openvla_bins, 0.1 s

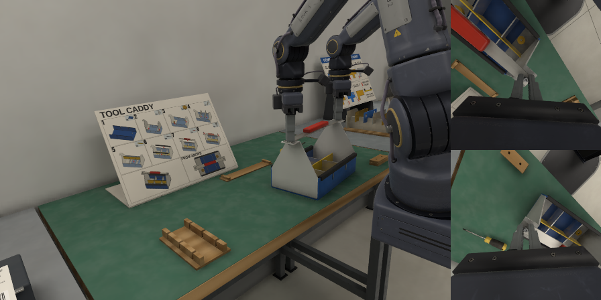R 378 -115 1036, 6 95 30, -10 30 -95, 10. L 175 -37 833, 6 95 30, -6 30 -95, 10. Base. Camera 1253, -6 -95 -30

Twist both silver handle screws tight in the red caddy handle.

128 128 128 131 167 140 0 128 128 128 131 167 140 1 128 128 128
